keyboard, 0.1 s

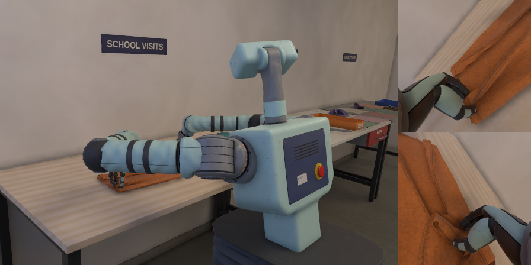R -86 502 1476, 11 99 -5, -89 12 43, 27, tips 13 19 104, 18 60 106, 4 59 105. L -281 510 1207, 9 99 -9, 69 -13 -71, 25, tips 13 -20 104, 18 -58 106, 4 -58 105. Base. Camera 1336, 1 24 97, 100 -5 0

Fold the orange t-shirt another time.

R> a3 w1 i1 j2 x1 L> a2 w2 i1 j1 x1
